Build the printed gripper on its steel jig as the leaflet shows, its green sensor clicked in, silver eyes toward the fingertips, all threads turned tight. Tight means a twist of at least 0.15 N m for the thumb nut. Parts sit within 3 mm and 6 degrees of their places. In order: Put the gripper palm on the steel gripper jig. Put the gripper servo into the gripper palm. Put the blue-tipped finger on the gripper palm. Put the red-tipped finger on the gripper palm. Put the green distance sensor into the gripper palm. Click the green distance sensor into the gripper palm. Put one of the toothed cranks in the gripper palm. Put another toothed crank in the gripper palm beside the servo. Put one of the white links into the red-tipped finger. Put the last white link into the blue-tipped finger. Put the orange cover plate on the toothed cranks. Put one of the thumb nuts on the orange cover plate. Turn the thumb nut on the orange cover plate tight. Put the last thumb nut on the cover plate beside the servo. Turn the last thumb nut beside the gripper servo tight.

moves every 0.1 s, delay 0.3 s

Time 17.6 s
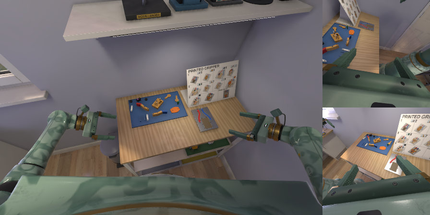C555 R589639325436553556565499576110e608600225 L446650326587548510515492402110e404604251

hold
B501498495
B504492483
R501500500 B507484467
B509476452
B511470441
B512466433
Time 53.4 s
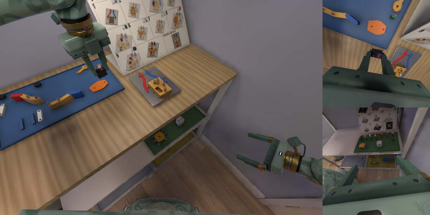C555 R588637298436553556565499576110e628572204 L454575340500600500576500565031e396527294

L531502498500532500500
L531503498500532500500
L531503498501532500500
L531505498501532500500
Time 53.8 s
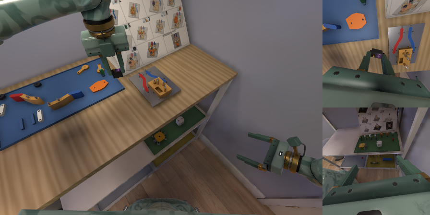C555 R588637298436553556565499576110e628572204 L467576339499600499597501523031e406531300

L531505499500532499500
L531507499500532500500
L530508498500532500500
L528510498501530500500
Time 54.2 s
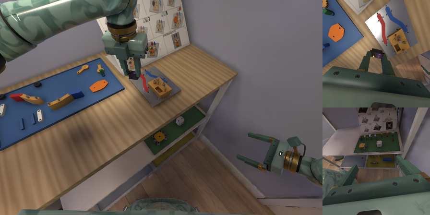C555 R588637298436553556565499576110e628572204 L481578338499600500597501475031e416535305

L526512499501527499500
L521514499500522499500
L516515499500516500500
L510514499500510500500
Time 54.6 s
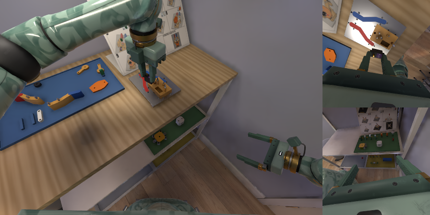C555 R588637298436553556565499576110e628572204 L493582338499600500576501435031e428541308

L505512499500506500500
L501507499
hold
hold
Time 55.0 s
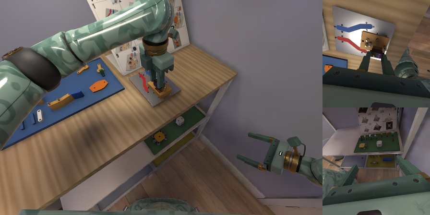C555 R588637298436553556565499576110e628572204 L499588338500600500560500420031e435548308

L501501500
L502504500
L501505500501499499500
L500504499
L500504499500500500500
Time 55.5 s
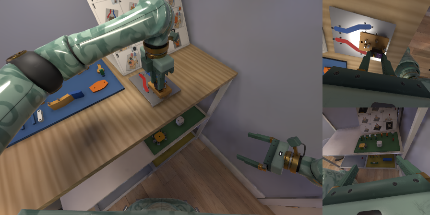C555 R588637298436553556565499576110e628572204 L499589338500600500559500420031e435550308

L500504500
L500505500
L500507499
L500508499
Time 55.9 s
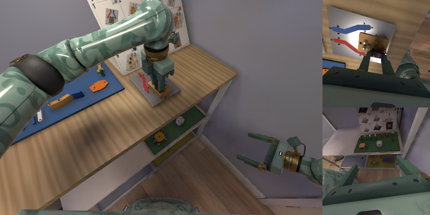C555 R588637298436553556565499576110e628572204 L500592338500600500560500420031e435551308

L500507499
L500504500
hold
hold
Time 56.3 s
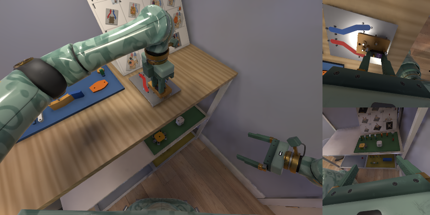C555 R588637298436553556565499576110e628572204 L500595338500600500560500420031e435554307

L500500500500500500510
L500499500500500500506
hold
L499498499
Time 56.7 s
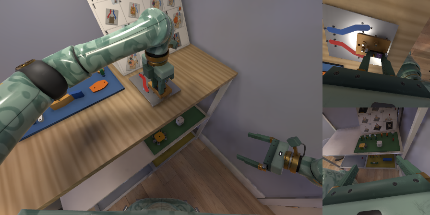C555 R588637298436553556565499576110e628572204 L500595338500600500560500420033e435554307

L498492499
L495484499
L485480498500499500500
L472480497500497500487
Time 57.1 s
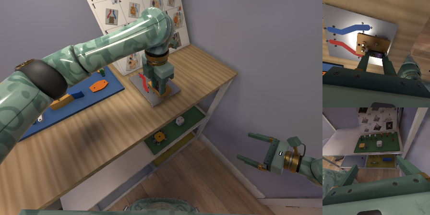C555 R588637298436553556565499576110e628572204 L500594338500600500560500420037e435553307

L458483496500496500500
L448487494500496500500
L443492493500496500500
L442494493499495500500
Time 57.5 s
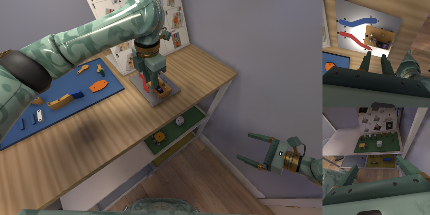C555 R588637298436553556565499576110e628572204 L492587337500600501562500421024e429549307

L441497493499495501500
L441499494499496501500
L441501493499496500500
L441502493499495500500
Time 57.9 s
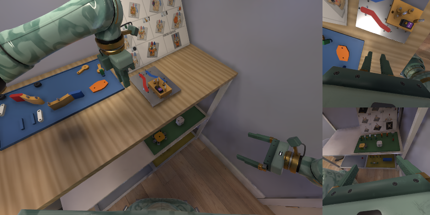C555 R588637298436553556565499576110e628572204 L468584335501600501567500426024e408546301

L441504493499495501500
L443505493500495501500
L447506494500496501500
L452507495500496501500
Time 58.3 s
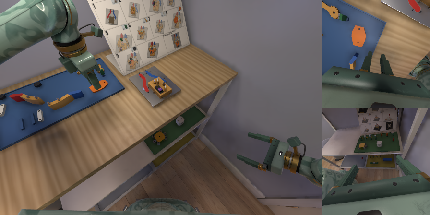C555 R588637298436553556565499576110e628572204 L443584332501600500572500430024e390546289

L460509496499497501500
L468509496500497500500
L479509497500498500500
L487507498
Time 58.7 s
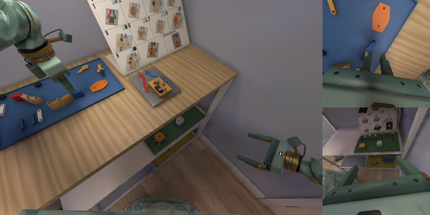C555 R588637298436553556565499576110e628572204 L422587330500600501576500435024e378547276

L495505499
hold
hold
L500499500
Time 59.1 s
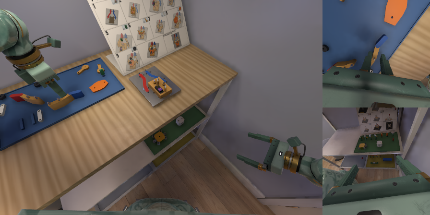C555 R588637298436553556565499576110e628572204 L414591329500600500577500436024e374548269

L500500500
L500506500
L500512500
L500515500
L500515499
L500513499
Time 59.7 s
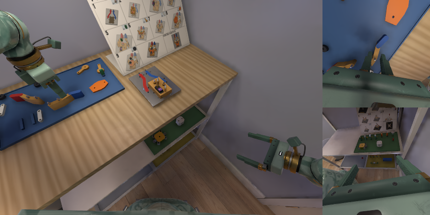C555 R588637298436553556565499576110e628572204 L414592329500600500577500436024e374549269

L500509499
L501504500
L500501500500500500476
hold
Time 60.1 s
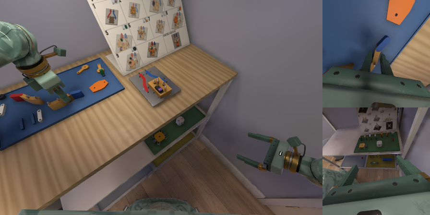C555 R588637298436553556565499576110e628572204 L414598329500600500577500436024e375551268

hold
hold
L501499500
L502492500500499500500
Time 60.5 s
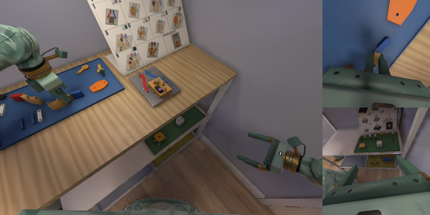C555 R588637298436553556565499576110e628572204 L414600329500600500577500436013e375552268

L506485502500497500500
L513480505500492500500
L521478508500486500500
L529478511500481500500
L535478514500478500500
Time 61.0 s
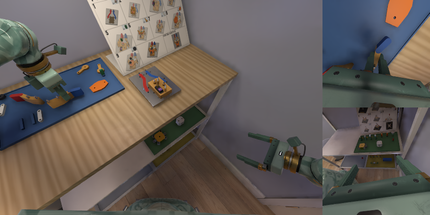C555 R588637298436553556565499576110e628572204 L416596330500600500579500439013e375551270

L539480515500476499500
L540482515500475499500
L540485515500475500500
L540486516500475500500
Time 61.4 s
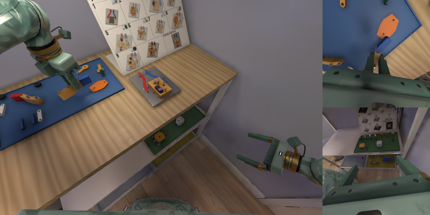C555 R588637298436553556565499576110e628572204 L428587335500600500593500464013e381547279

L540488516501474500500
L540489516501474500500
L540491516501474500500
L541493516501474500500
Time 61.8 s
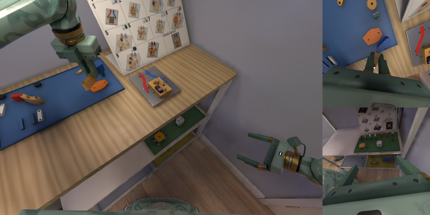C555 R588637298436553556565499576110e628572204 L445580342500600499600500500013e392540292

L541495516501474500500
L541497516500474499500
L541499516500474499500
L541502516501474500500
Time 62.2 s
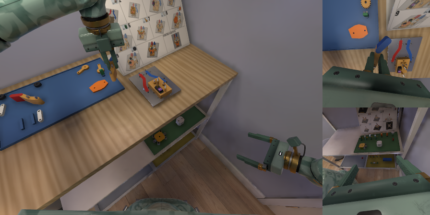C555 R588637298436553556565499576110e628572204 L463577348499600499592501538013e407534301

L541506516501474500500
L539511515501475499500
L536518514501477499500
L531523512501481500500
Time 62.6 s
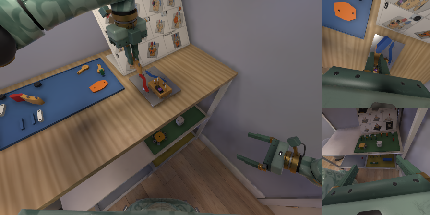C555 R588637298436553556565499576110e628572204 L480577355499600499571501570013e424530307

L522527509501486500500
L514527506501491500500
L506524503500495499500
L502517501
